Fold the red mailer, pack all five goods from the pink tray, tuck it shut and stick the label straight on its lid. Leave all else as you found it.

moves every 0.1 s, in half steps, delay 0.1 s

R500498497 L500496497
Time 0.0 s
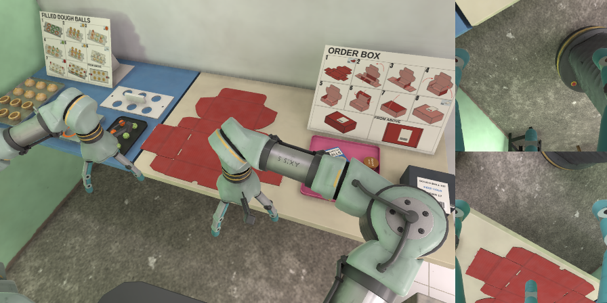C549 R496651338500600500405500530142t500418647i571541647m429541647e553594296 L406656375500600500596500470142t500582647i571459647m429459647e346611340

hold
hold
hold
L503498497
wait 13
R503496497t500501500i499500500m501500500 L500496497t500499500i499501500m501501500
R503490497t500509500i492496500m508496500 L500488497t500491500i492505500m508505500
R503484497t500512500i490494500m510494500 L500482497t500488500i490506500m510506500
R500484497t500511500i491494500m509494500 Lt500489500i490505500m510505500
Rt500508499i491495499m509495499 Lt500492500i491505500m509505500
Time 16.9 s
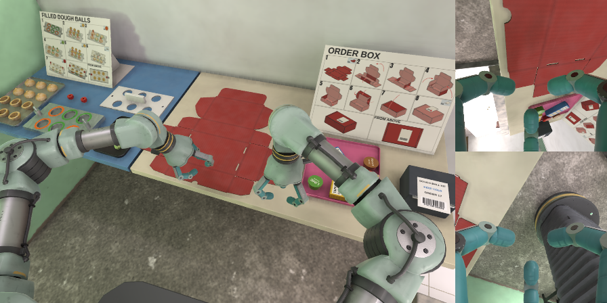C549 R522659350498600492470492405040t500472633i524514632m476514632e560613296 L463668385541590513482494598040t500528632i524486632m476486632e373615352

L459480475491518528500e517494503
L461480477492520527500e517496503
L462480478494520525500e514502503
L464482479492520524500e513498502
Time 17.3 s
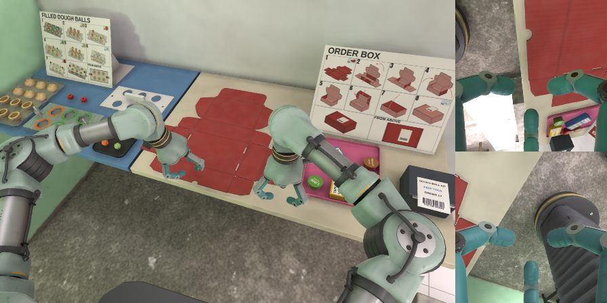C549 R522659350498600492470492405040t500472633i524514632m476514632e560613296 L457666382529595506493496600040t500528632i524486632m476486632e374614352

L464482479494520523500e514500503
L465482484493520521500e514502503
L466482485494520520500e514502503
L469484485494520517500e514500503
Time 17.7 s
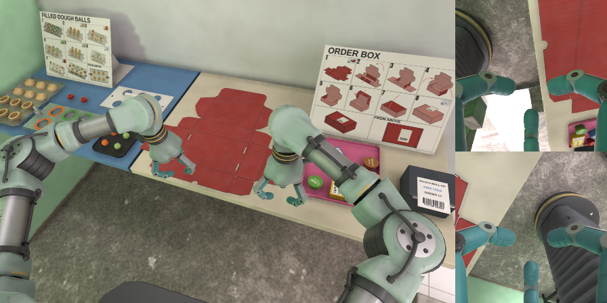C549 R522659350498600492470492405040t500472633i524514632m476514632e560613296 L450663379517599500505499600040t500528632i524486632m476486632e376614352

L472486488495520515500e514500503
L473486490497518514500e514498503
L476488492496518513500e514500503
L479488493497516511500e510500502
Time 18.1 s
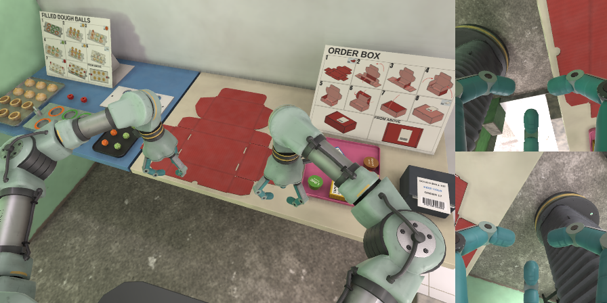C549 R522659350498600492470492405040t500472633i524514632m476514632e560613296 L445661377507600496516503599040t500528632i524486632m476486632e376613352

L482490493496514510500e511506503
L483490494497512508500e511504503
L486492497498512507500e511504503
L489492497500510506500e511502503
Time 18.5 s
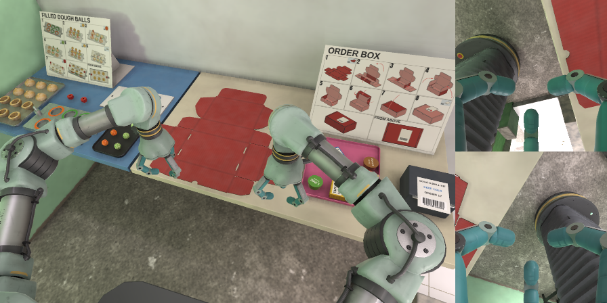C549 R522659350498600492470492405040t500472633i524514632m476514632e560613296 L441659376501600493526507596040t500528632i524486632m476486632e377613353

L492492497499508504500e507504502
L493494496499506504500
L494496497
hold
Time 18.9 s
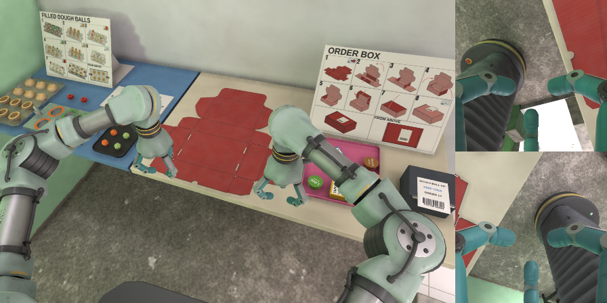C549 R522659350498600492470492405040t500472633i524514632m476514632e560613296 L440659376498600492529508595040t500528632i524486632m476486632e378613353

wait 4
L497498497
hold
hold
hold
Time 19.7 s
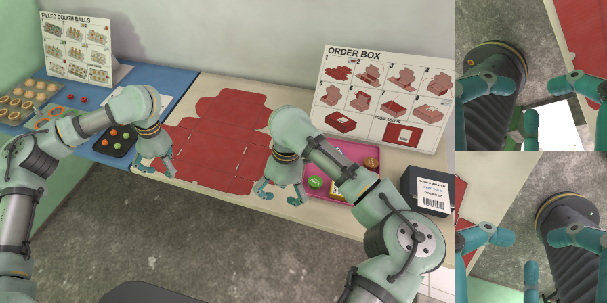C549 R522659350498600492470492405040t500472633i524514632m476514632e560613296 L440659376498600492529508595040t500528632i524486632m476486632e377613353

B501501500
B506506498
B514515496
B523524493
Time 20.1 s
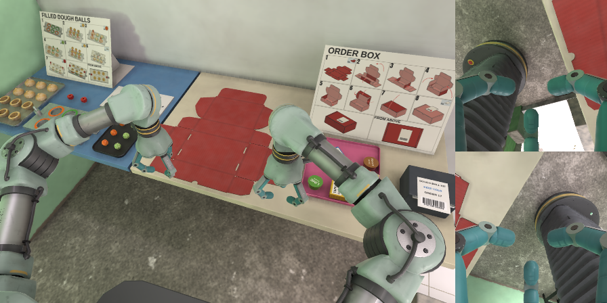C549 R521659353497600493469493405040t500472633i524514632m476514632e558613299 L439658380497600493530508595040t500528632i524486632m476486632e376613356

B532533491
B539539489
B543543488
B544545487
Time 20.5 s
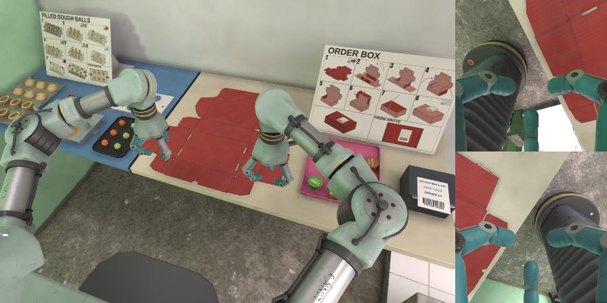C549 R513659373498600492466492406040t500472633i524514632m476514632e550614315 L432659402497600492533508594040t500528632i524486632m476486632e370613378

B544544487
B541541488
B535536490
B528529492
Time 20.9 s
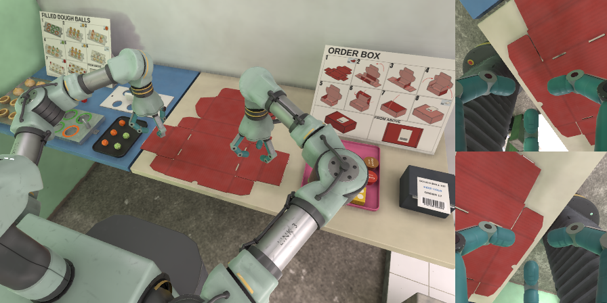C549 R506659392498600492463492407040t500472633i524514632m476514632e541613333 L426659423497600492537508593040t500528632i524486632m476486632e363613402

B519520495
B509510497
hold
hold
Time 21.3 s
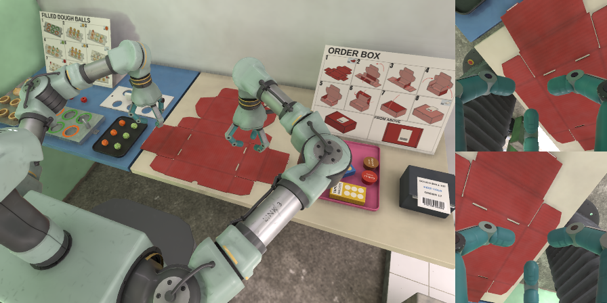C549 R505659395497600493462492408040t500472633i524514632m476514632e539613338 L425659427497600493537508592040t500528632i524486632m476486632e361613410

hold
hold
hold
hold
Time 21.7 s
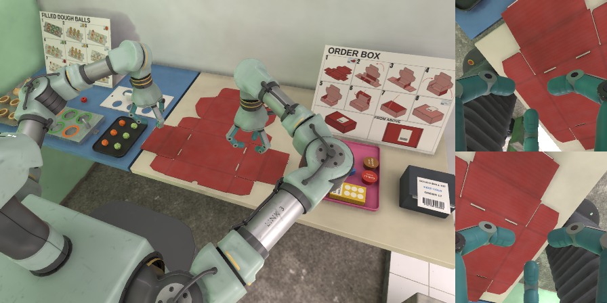C549 R505659395497600493462492408040t500472633i524514632m476514632e538613338 L425659427497600492537508592040t500528632i524486632m476486632e361613410

hold
hold
hold
hold
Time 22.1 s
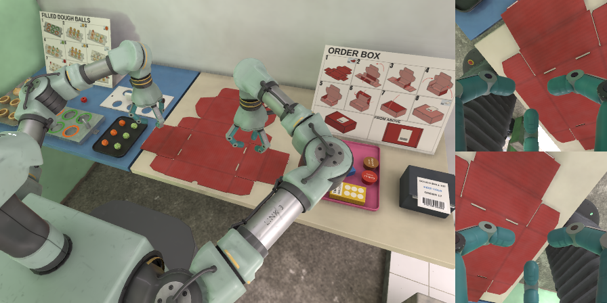C549 R505659395497600493462492408040t500472633i524514632m476514632e538613338 L425659427497600493537508592040t500528632i524486632m476486632e361613410

hold
R518528519 L499528525
R536556540 L500556552
R551582556 L503582575
R554586562 L504586582
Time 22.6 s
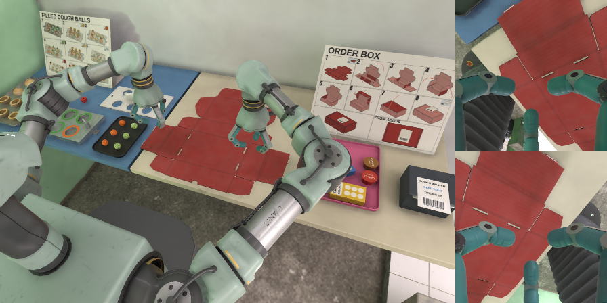C549 R509665399497600493462492408040t500472633i524514632m476514632e537620341 L425665433497600492537508592040t500528632i524486632m476486632e364620410

R555586561 L503586581
R555584561 L501584579
R555584561503498500500 L500584578
R551582556 L500582575
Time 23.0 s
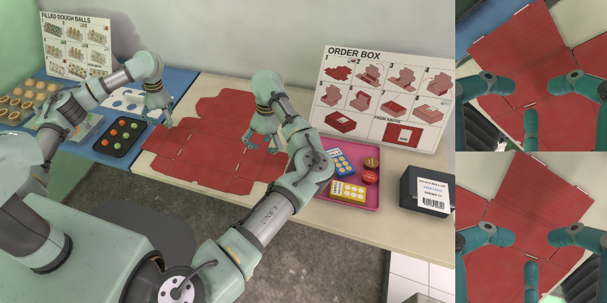C549 R518680411497600492462491408040t500472633i524514632m476514632e531632347 L426680447497600492537509592040t500528632i524486632m476486632e372631411

R536558537 L499558551
R517530517 L499528525
L499504504
hold
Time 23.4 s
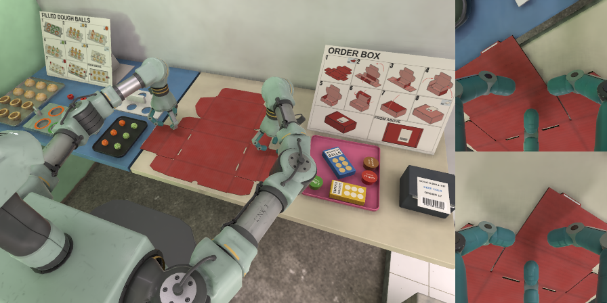C549 R524690417496600492463491407040t500472633i524514632m476514632e526636350 L426690456497600492537509592040t500528632i524486632m476486632e379636410

hold
hold
hold
hold
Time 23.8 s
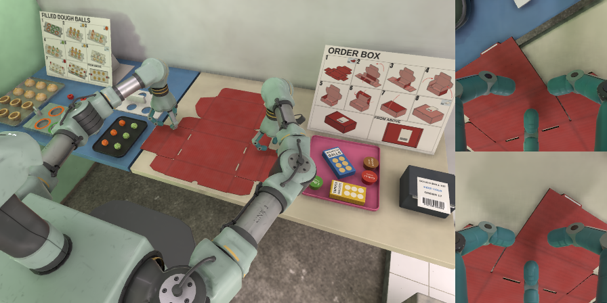C549 R524690417497600493463492407040t500472633i524514632m476514632e526637350 L426690456497600493537508592040t500528632i524486632m476486632e378636410

R497494497
hold
hold
hold
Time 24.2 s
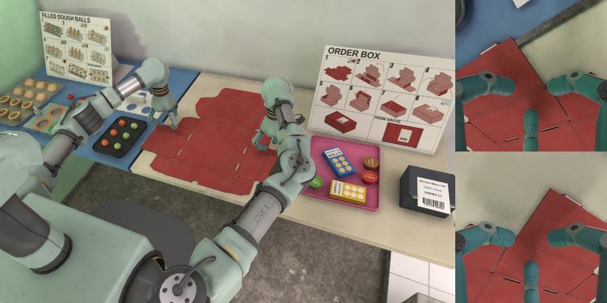C549 R524689417497600493463492407040t500472633i524514632m476514632e526636350 L426690456497600493537508592040t500528632i524486632m476486632e378636410

R497512497 L499512496
R496526499 L497526494500498500500
R494532497 L496532493
R493524496 L497524491
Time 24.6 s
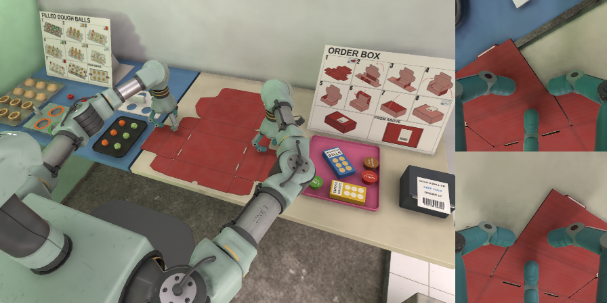C549 R524694417497600493463492407040t500472633i524514632m476514632e526639351 L426694456497600492536508593040t500528632i524486632m476486632e378638410

R487512493 L502512487
R485504490 L506502480
R483500486 L505498476
R485498481 L501498475
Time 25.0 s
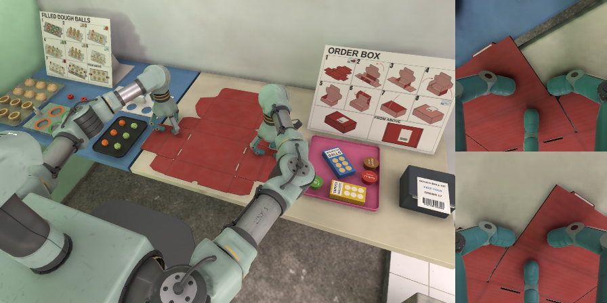C549 R522695416497600493463493407040t500472633i524514632m476514632e527640350 L427695454497600493537508593040t500528632i524486632m476486632e376640410

R486498477i500500501 L495498474
R488498473 L492498472
R488498470 L489498469t500499500
R488498467 L489498469
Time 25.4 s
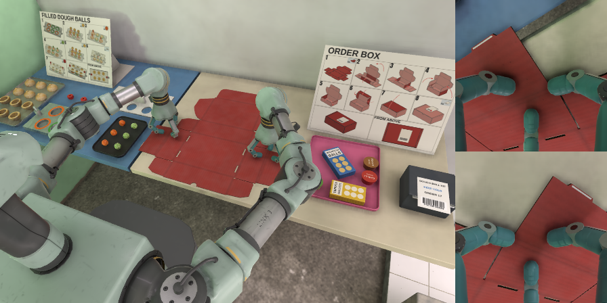C549 R520695413497600493463493407040t500472633i524514632m476514632e530641346 L426695449497600493536508593040t500529632i524486632m476486632e372640410

R488500470 L488500470
R489500471 L491500473
R492500477t500501500 L492498477
R495498483 L493498484
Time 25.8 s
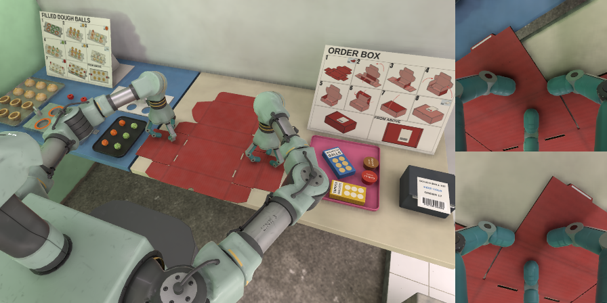C549 R518695408497600493463493407040t500472633i524514632m476514632e534641343 L424695445497600493536508593039t500528632i524486632m476486632e367641410

R499490493 L496490493i500499501
R504482499 L497482503
R504482501 L499480504
R503486500
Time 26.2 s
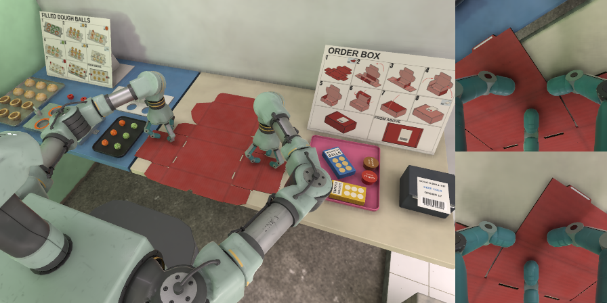C549 R518693408497600493463492407040t500472633i524514633m476514632e534640343 L424693445497600492536508593040t500528632i524486633m476486632e367640410

hold
hold
hold
R472494505501500499500t500495500i504502500m496502501 L509488461509478495500
R446492513t500494501i505503502m495503503 L519480418516456488500
